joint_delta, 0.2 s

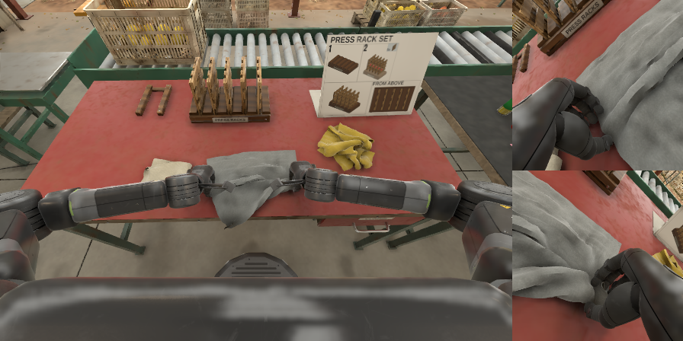R joints 50 45 -86 121 14 -76 82, 384 -130 817, 1 0 -100, 100 5 1, 24, tips 15 28 124, 21 67 125, 4 66 125, -13 62 122, -28 62 109. L joints 46 48 -84 124 13 -78 85, 369 156 815, 0 0 -100, -100 -4 0, 29, tips 15 -23 125, 21 -71 125, 4 -62 125, -12 -59 122, -28 -64 109. Torso joints 338. Base. Head 0 57. Camera 65 0 1415, 53 0 -85, 0 -100 0

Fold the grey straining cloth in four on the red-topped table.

R499499499496505503498492t500505500i500495500m500496500r500495500l500495500 L497498497496493499500489t500492499i500504500m500505500r500506500l500505500 E501500
